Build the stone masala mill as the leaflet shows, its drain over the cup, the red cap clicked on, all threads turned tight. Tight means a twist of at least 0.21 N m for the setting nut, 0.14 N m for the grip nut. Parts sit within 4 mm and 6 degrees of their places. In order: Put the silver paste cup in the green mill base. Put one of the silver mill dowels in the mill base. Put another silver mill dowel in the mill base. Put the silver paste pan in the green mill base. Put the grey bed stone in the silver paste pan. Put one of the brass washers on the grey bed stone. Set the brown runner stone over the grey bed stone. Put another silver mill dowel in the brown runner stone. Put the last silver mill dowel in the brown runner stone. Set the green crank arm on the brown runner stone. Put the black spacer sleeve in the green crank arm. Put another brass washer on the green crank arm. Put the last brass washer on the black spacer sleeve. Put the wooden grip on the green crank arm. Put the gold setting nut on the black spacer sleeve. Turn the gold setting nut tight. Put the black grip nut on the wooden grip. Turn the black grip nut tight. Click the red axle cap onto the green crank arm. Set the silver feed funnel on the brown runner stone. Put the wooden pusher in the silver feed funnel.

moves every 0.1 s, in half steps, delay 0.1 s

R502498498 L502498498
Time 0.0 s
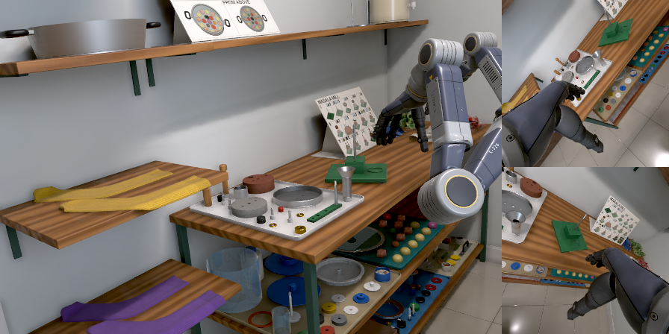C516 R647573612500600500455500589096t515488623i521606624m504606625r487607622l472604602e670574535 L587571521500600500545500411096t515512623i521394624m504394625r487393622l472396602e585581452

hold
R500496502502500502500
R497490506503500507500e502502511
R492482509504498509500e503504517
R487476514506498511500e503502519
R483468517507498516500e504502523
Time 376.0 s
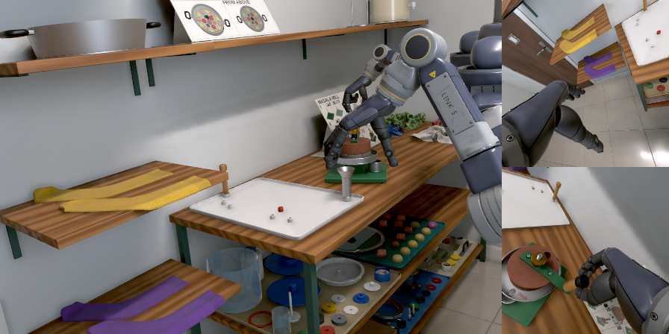C516 R599581707500600500406500534023t515526625i524563626m506565626r490540566l479539559e677554650 L549565470500600500593500464096t515512623i521394624m504394625r487393622l472396602e593575418

R504498499500594500500t501516496i498493497m499490497r500500497l500500497
R504498501500592500500t501517495i498490497m499488496l501500497
R504498501502592500500r500500497e495470505
R504498499502594498500r500500497l501501498
R504498499500596500500r500500497l500500498
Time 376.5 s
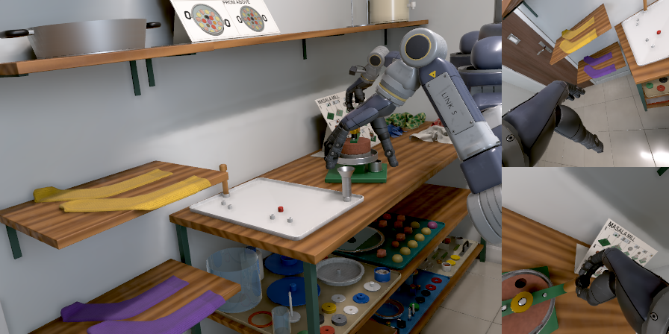C516 R599582707500600500475500597019t516529624i524562625m506564626r490540561l479540555e679548650 L549565470500600500593500464096t515512623i521394624m504394625r487393622l472396602e593575418

R504498499500596500500r500500497l500500498e431472520
R504498499500596498500m500489495r500500497l500500498
R504498499500596498500
R505498497500578500500t499516495i498492497r500501498l500501498e421488508
R505498495500540500500
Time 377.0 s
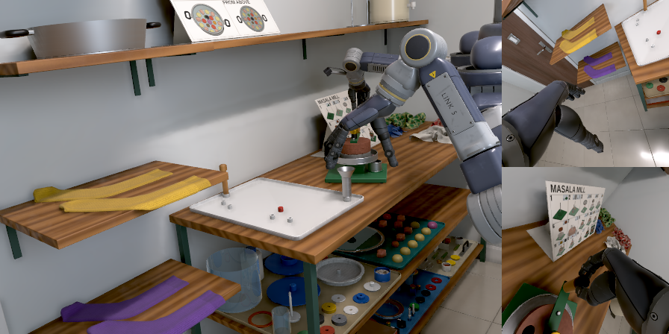C516 R599582708500600501549500587019t516528624i524562625m506564625r490541558l479540552e659543654 L549565470501600500593500464096t515512623i521394624m504394625r487393622l472396602e593575418

hold
Rr499501499l500501499
hold
Rt499509498i499495499m500494498
R503498496t500501500i500499500m500499500r501499501l500499501
R502498498498478500500t500499500i500501500m500501500
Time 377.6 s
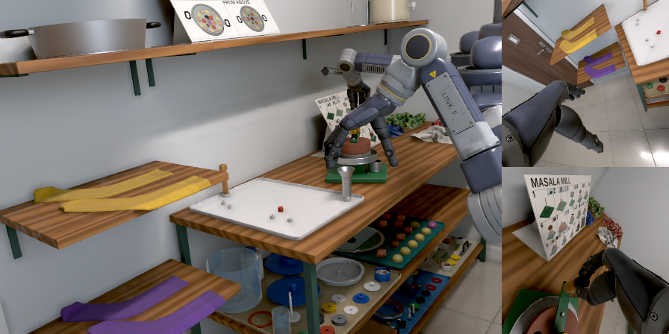C516 R599582708500600501554499584021t516527624i524563625m507564626r490541557l478541551e657542654 L549565470500600500593500464096t515512623i521394624m504394625r487393622l472396602e594575418

R502500498498440500500t500498500i500502500m500503500
R502500498500412502500t499497500i500504500m500504500e583512491
R502498498500404502500t499494500i500508500m500507500r500500501l501500501
R500498498500402502500t499494500r499499502l501498503
R498500498500400502500t499498500r499501504l501499505e562526481
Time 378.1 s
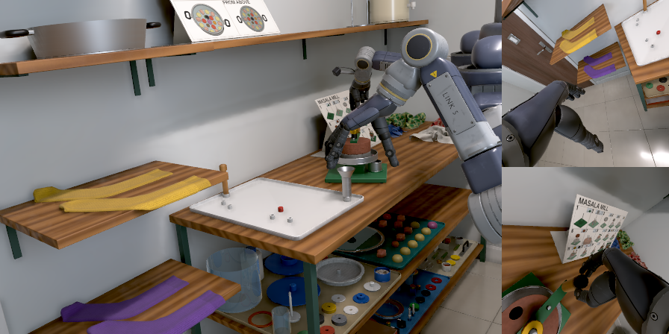C516 R600582708501600499474501597036t516520625i524571625m506572626r490540559l479539554e675546651 L549565470500600500593500464096t515512623i521394624m504394625r487393622l472396602e594575418

R498498498502402502500r499500504l500499504
R500496498501404504500r500499503l500500503
R500496498499406504500r500499503
R500496498502408502500l500500502e485514503
R500498498502408502500t500506500i500495500m500494500r500501503
